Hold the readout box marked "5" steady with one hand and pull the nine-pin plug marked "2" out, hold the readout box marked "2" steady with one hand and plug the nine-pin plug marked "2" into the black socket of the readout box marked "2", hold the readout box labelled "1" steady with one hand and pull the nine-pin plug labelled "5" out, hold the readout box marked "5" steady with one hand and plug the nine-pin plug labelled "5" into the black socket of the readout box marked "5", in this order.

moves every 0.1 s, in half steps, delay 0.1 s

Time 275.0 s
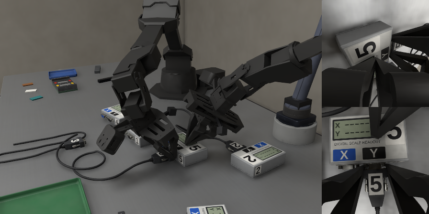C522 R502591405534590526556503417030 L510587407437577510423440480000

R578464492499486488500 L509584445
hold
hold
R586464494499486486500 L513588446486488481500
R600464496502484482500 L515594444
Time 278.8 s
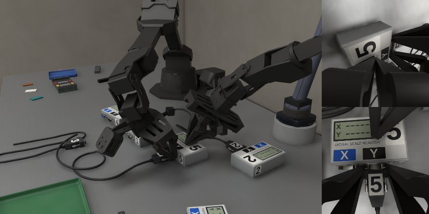C522 R502591405538589527555502416031 L510587407437577510423440480000

R499470490492500501507 L515542488495498490500
hold
hold
R499470492492500503500
R497468490489498509500
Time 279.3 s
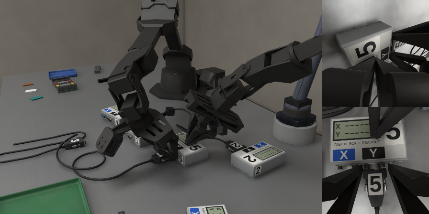C522 R502591405538589527555502416038 L510587407437577510423440480000

R495466486483498514500
R494464484481496516500
R492464485483498514485
R495464486487498509500
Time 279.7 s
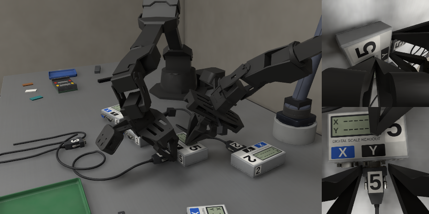C522 R501592404532592523555502417035 L510587407437577510423440480000

hold
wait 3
R522470494494498501490 L518564474493494487500
R542476496498494498500 L518584460488492483500
R570478499500490496500 L513590448488488481500
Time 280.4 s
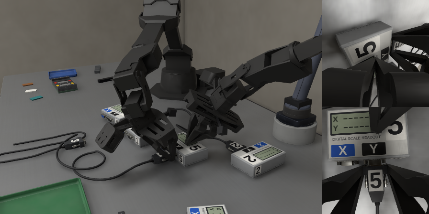C522 R501592404531592523555502417030 L510587407437577510423440480000

R597478501501486494500 L506592437486486481500
R625480504503480490500 L499594426486484481500
R647480506505474487500 L494598414484482479500
R651480505 L491598410484480479500
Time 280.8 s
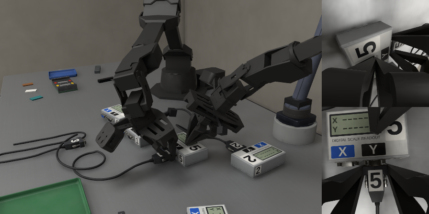C522 R501592405531592523554503416030 L510587407437577510423440480000

R647480504 L493598412
R618480498501478490500 L499592426486484481500
R590480493499484492500 L506586441488486483500
R582480494497484494500 L506586443
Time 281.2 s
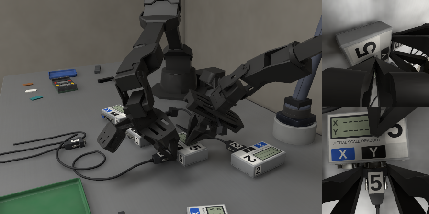C522 R502592405531592524555504416030 L510587407437577510423440480000

hold
hold
R558478492496490496500 L512576457488492485500
R533476491494494499500 L515566468491494487500
R511474489492498501500 L518558480493496489500
R489470489490502503500 L521550492493498491500
R479470488490504503500 L524546498495500490500
R471468489488506505500 L524544502
R469468489 L524542502
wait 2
R483470488492502503500 L520542496
R495470488492502501513 L517540490495498490500
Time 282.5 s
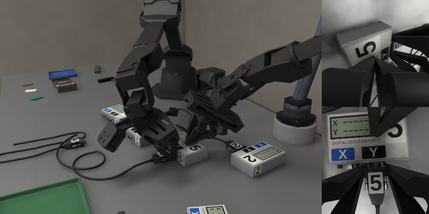C522 R502592405530592524555503416030 L510587407437577510423440480000

R497472488492500501500 L511528493495498494500
L506514497498498496500
R495470488 L500496502500500500500
R493468489 L497480506504500504500
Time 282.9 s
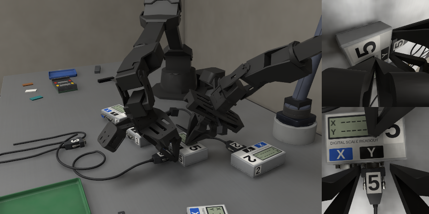C522 R502592404531592523555503416043 L510587407437577510423440480000

L495476507
hold
hold
hold
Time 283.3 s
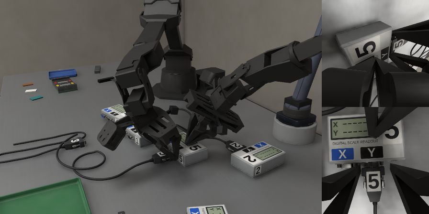C522 R502591404531592523555503417043 L510587407437577510423440481000

R488428485490502503500 L505428508505502506500
R484382483488504503500 L517384504505502506540
R475342492 L529346493505502508540
R468324505 L536332480507502507540
R466346525490502503500 L535356466507500505500
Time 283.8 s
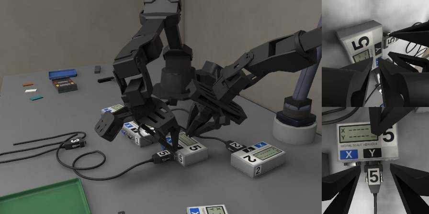C522 R500580404530592523554503416043 L513576406437577510423439482017

R469378537492500501500 L528384455
R475408537 L518412458
R483430530 L510432463504498504500
R488446519 L503448474
